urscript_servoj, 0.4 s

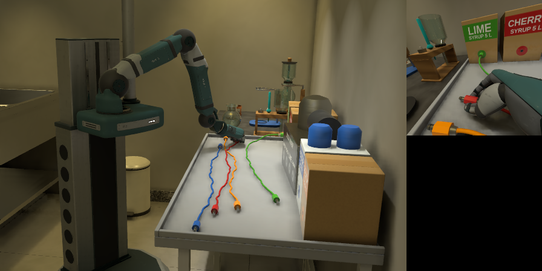R joints -73 56 111 -44 64, 205 601 13, -36 66 -65, 89 46 -3, 6, tips 15 32 124, 15 61 125, 6 44 73. Torso joints 593. Base. Camera 1432 -1040 540, -64 73 -24, 75 66 2
servoj([-1.2740, 0.9717, 1.9319, -0.7652, 1.1125])
rq_move(240)
set_thumb([0.015, 0.032, 0.124])
set_index([0.015, 0.061, 0.125])
set_middle([0.006, 0.044, 0.073])
set_torso([0.593])
set_base([0.000, 0.000, 0.0000])

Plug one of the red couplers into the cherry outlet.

servoj([-1.2456, 0.8613, 1.9789, -0.6734, 1.2773])
rq_move(255)
set_thumb([0.017, 0.048, 0.119])
set_index([0.018, 0.046, 0.120])
set_middle([0.006, 0.044, 0.068])
set_base([0.000, 0.000, -0.0004])
